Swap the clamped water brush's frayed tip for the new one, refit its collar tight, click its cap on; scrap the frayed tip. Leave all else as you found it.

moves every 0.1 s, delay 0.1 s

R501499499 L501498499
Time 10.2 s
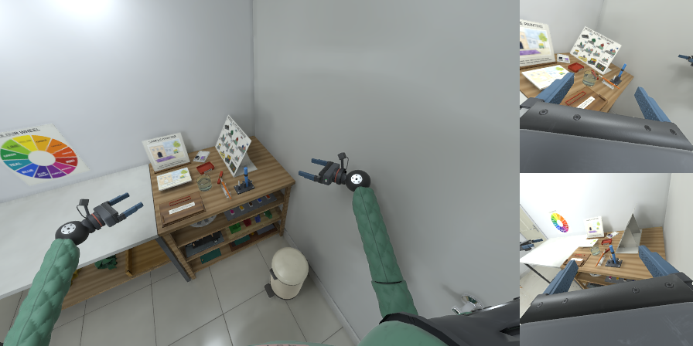C543 R551642412422518560561506579110e608681264 L366664380556511582583487446110e367668212

B502502499
B506507498
B512514496
B518522494
B524528492
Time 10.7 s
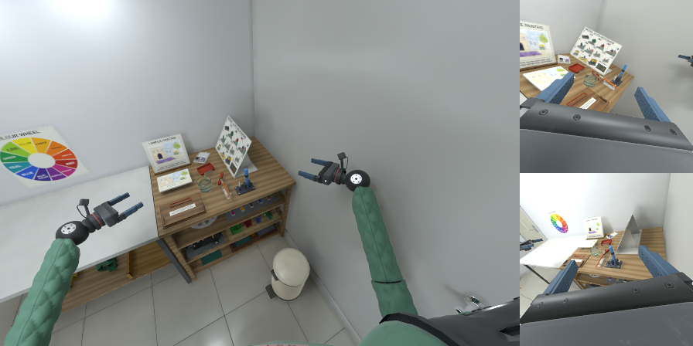C543 R551642413422518559561506579110e607681265 L365663380555511582583487446110e366668213

B530535490
B534540489
B538545487
B541548486
B543550485
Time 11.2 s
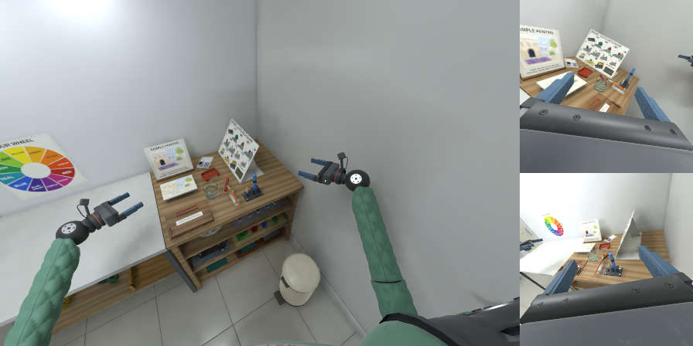C543 R551642413422518559561506579110e610681264 L365664380555511582583487446110e370668211

B545552485
B546553485
B546554485
B544551485
B541548486
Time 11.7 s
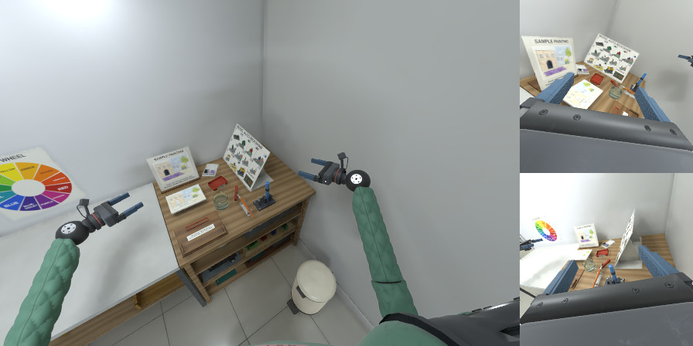C543 R551642413422518559561506579110e611681263 L366664380556511582583487446110e370668210

B537544488
B533539489
B529534490
B524528492
B518521494
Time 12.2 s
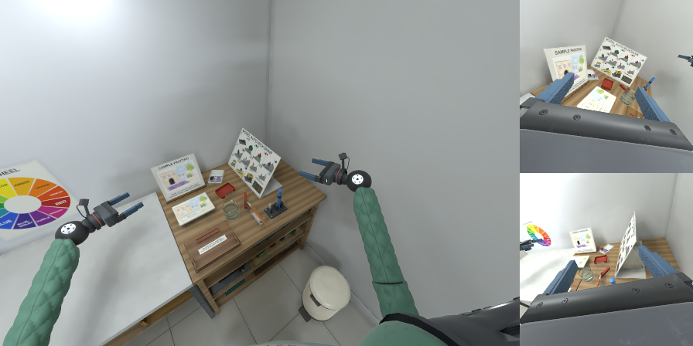C543 R552642412422518560561506579110e611681263 L366663379556511582583487446110e370667210

B512513496
B505506498
hold
hold
hold
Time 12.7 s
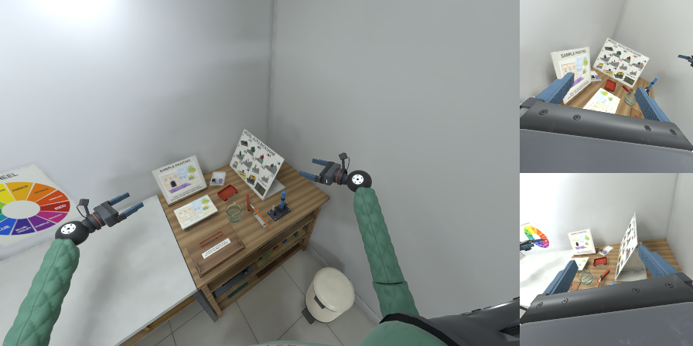C543 R552642412422518560561506579110e609681263 L367663379556511582583487446110e367667211

hold
hold
R500499500 L507499502500500501460
L516498502499501501460
L530498504499501502460
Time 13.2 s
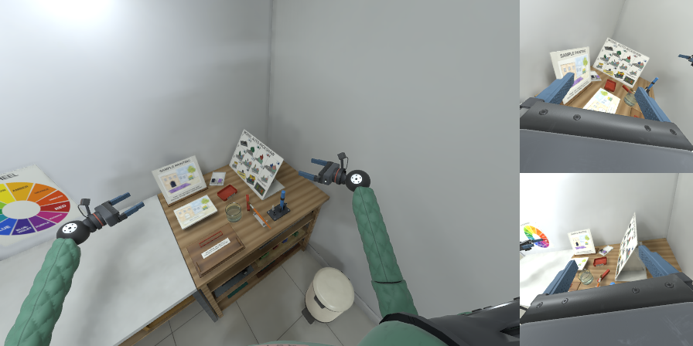C543 R551642412422518559561506579110e608681264 L368664380556512582583487446110e367668212

L540498507498501504460
L550498510497501505470
L554499512497502505500
L556500512497502505500
L557500512497503505500
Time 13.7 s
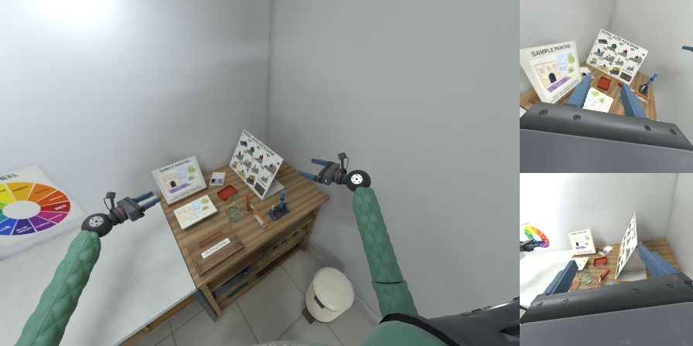C543 R551642412422518560561506579110e608681264 L389664386557519580582490444054e366667215

L556500511496503506500
L555501511496503506500
L557500511496503506500
L557501511496503506500
L555500511496504507500
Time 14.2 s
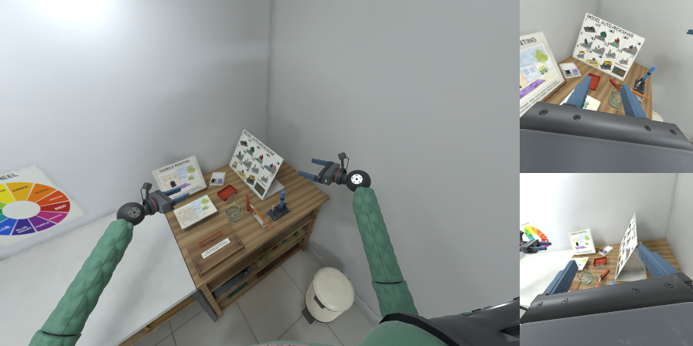C543 R551642412422518560561506579110e608681264 L418665392558530576580494441054e368668226

L557502511496504507500
L555502511495504507500
L557503511495505507500
L555502511495505507500
L555504510495505507500
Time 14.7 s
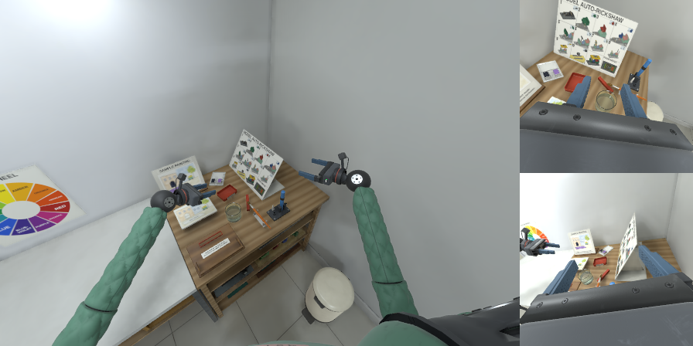C543 R551642412422518560561506579110e608681264 L446667399559543568576499435054e378672242

L554503510495505507500
L555503510495506507500e527500541
L554504510495506506500e527498540
L555505510495505506500e530497540
L554506510496505505500e532497538
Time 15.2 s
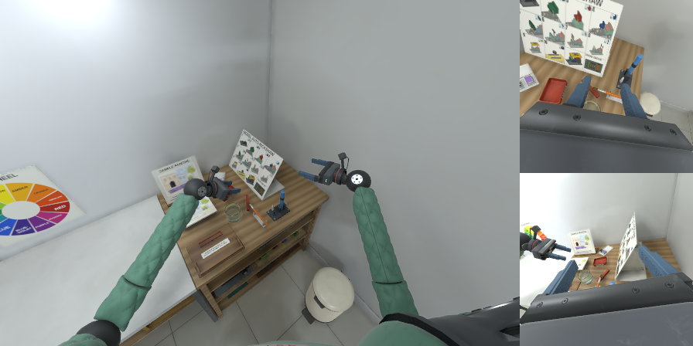C543 R551642412422518560561506579110e607681263 L474670405559556558570501428054e391674260

L554506511496505505500e533496538
L552507510496505505500e546501532
L554508510496505505500e557503528
L554510509496505504500
L552511510497505504500
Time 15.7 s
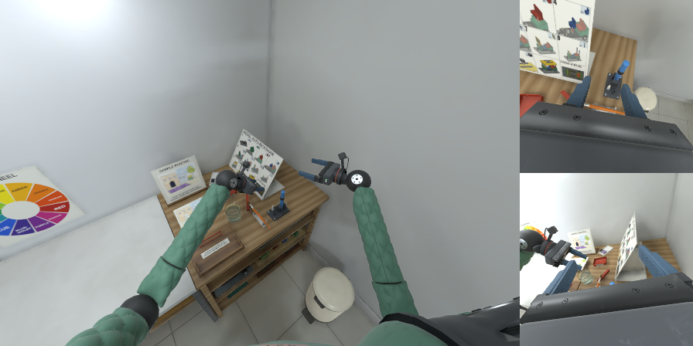C543 R551642412422518560561506579110e607681263 L502674412558565548563502422054e411674276

L550515510497504504500
L549518510497504503500e537489528
L546525508497504503500e534489525
L539530507497504503500e531490520
L527534504498503502500e525494513
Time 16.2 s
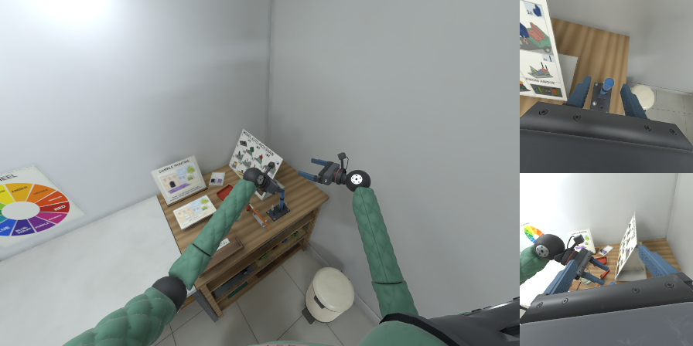C543 R550642411422518559561506579110e607681263 L527685417558571540556501417054e430670288

L512534501499502502500e515497506
L501527499e508499502
L499517498500500500500e506499502
L499508498
hold
